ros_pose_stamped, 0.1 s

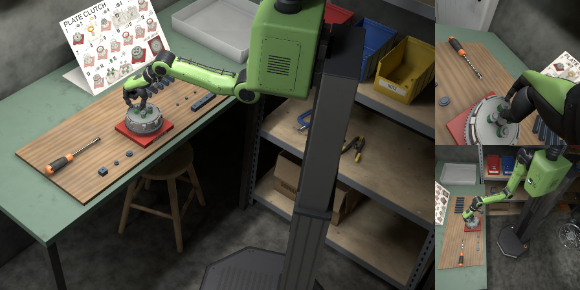R 542 -182 974, 0 0 -100, 100 -9 0, 11, tips 14 29 124, 16 65 125, 7 45 76, -10 40 68. Base. Camera -66 1321 2317, 15 -71 -69, -97 -24 4
pose: {position: {x: 0.5420, y: -0.1824, z: 0.9736}, orientation: {x: -0.737, y: -0.676, z: -0.001, w: 0.002}}
gripper: {position: 0.0110}
thumb: {thumb_x: 0.0139, thumb_y: 0.0287, thumb_z: 0.1242}
index: {index_x: 0.0162, index_y: 0.0648, index_z: 0.1252}
middle: {middle_x: 0.0066, middle_y: 0.0447, middle_z: 0.0765}
ring: {ring_x: -0.0104, ring_y: 0.0403, ring_z: 0.0681}
base: {forward: 0.0000, left: 0.0000, turn_left: 0.000}

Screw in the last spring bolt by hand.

pose: {position: {x: 0.5421, y: -0.1825, z: 0.9745}, orientation: {x: -0.737, y: -0.676, z: -0.001, w: 0.001}}
gripper: {position: 0.0044}
thumb: {thumb_x: 0.0009, thumb_y: 0.0347, thumb_z: 0.1242}
index: {index_x: 0.0282, index_y: 0.0598, index_z: 0.1252}
middle: {middle_x: 0.0066, middle_y: 0.0446, middle_z: 0.0762}
ring: {ring_x: -0.0104, ring_y: 0.0403, ring_z: 0.0673}
